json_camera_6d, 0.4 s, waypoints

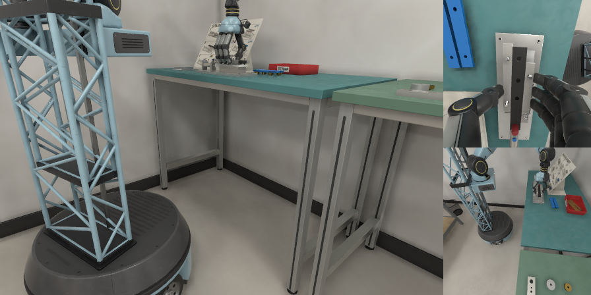R 47 -413 1199, -1 94 34, -77 21 -60, 51, tips 0 -38 176, 30 37 178, 0 37 178, -30 37 178. Base. Camera 951, 1 -94 -35
{"arm": {"position": [0.047, -0.413, 1.199], "rotation": [0.641, 0.265, -0.721, -0.768, 0.214, -0.604], "gripper": 0.051, "thumb": [0.000, -0.038, 0.176], "index": [0.030, 0.037, 0.178], "middle": [0.000, 0.037, 0.178], "ring": [-0.030, 0.037, 0.178]}, "base": [0.000, 0.000, 0.000]}

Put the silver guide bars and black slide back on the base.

{"arm": {"position": [0.046, -0.408, 1.201], "rotation": [0.640, 0.265, -0.721, -0.768, 0.215, -0.603], "gripper": 0.052, "thumb": [0.000, -0.039, 0.176], "index": [0.030, 0.038, 0.178], "middle": [0.000, 0.038, 0.178], "ring": [-0.030, 0.038, 0.178]}, "base": [0.000, 0.000, 0.000]}
